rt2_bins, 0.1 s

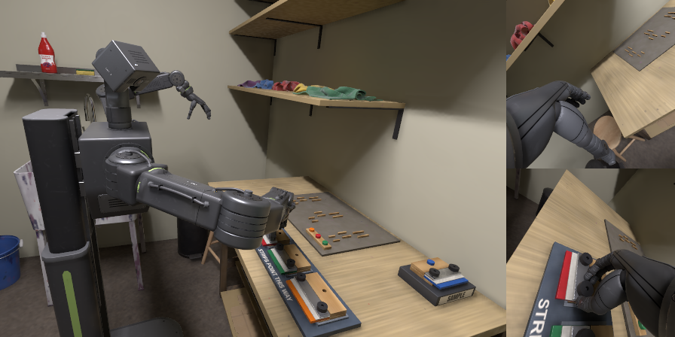R 501 -157 55, 0 0 -100, 49 87 0, 27, tips 13 19 104, 20 58 105, 6 59 105, -9 34 55, -18 33 50. L 378 449 372, 0 0 -100, -100 0 0, 81, tips 13 10 103, 18 -89 104, 3 -90 105, -11 -90 102, -24 -88 86. Base. Camera 95 -868 559, 39 87 -31, 92 -39 6

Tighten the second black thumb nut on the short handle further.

0 128 128 128 128 128 128 190 127 129 128 128 127 128 128 127 128 128 128 128 128 128 128 128 128 128 128 128 128 0 128 128 128 128 128 128 128 128 128 128 128 128 128 128 128 128 128 128
